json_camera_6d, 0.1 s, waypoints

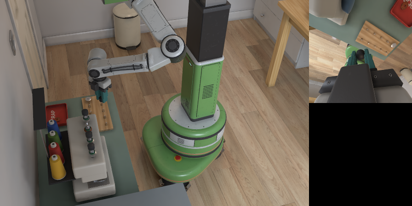R -244 -24 1771, 0 73 68, -80 -41 44, 26. Base. Camera 2128, 0 -73 -69
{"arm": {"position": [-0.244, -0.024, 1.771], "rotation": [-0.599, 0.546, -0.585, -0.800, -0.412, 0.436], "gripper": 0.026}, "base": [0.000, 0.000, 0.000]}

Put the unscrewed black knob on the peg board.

{"arm": {"position": [-0.242, 0.004, 1.814], "rotation": [-0.765, 0.439, -0.471, -0.644, -0.525, 0.557], "gripper": 0.000}, "base": [0.000, 0.000, 0.000]}
